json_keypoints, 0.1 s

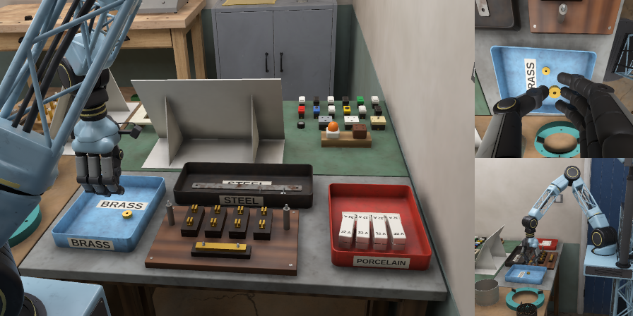R 557 67 104, -1 0 -100, -100 -3 1, 19, tips 0 -21 175, 30 14 176, 0 22 179, -30 14 176. Camera -278 -450 686, 84 20 -50, 20 -98 -6
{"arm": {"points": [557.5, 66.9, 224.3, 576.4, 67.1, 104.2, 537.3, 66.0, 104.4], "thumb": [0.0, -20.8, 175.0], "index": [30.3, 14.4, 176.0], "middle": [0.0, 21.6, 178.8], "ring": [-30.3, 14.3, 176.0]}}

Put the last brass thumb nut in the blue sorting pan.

{"arm": {"points": [575.2, 114.4, 207.2, 587.5, 115.2, 87.2, 562.8, 114.7, 87.2], "thumb": [0.0, -13.3, 172.1], "index": [30.3, 14.9, 175.9], "middle": [0.0, 10.8, 174.9], "ring": [-30.3, 14.9, 176.0]}}
